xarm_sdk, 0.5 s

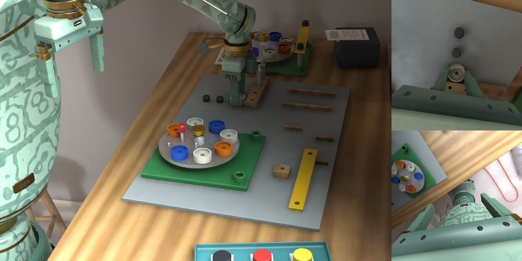R 349 12 294, 0 0 -100, 0 -100 0, 110. L 369 534 25, 0 0 -100, -26 97 0, 37. Base. Camera 1135 -722 794, -50 70 -51, 82 57 -4
right.set_servo_cartesian([348.6, 12.0, 294.5, 180.0, 0.1, 0.0])
right.set_gripper_position(850)
left.set_servo_cartesian([368.7, 533.5, 25.1, 179.9, 0.1, -164.9])
left.set_gripper_position(286)
base.move(0.0, 0.0, 0.0)

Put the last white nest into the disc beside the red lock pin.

right.set_servo_cartesian([348.7, 11.9, 294.4, 180.0, 0.1, 0.0])
left.set_servo_cartesian([369.1, 526.6, 66.3, 179.9, 0.2, -167.7])
left.set_gripper_position(222)
base.move(-0.1, -0.1, 0.0)
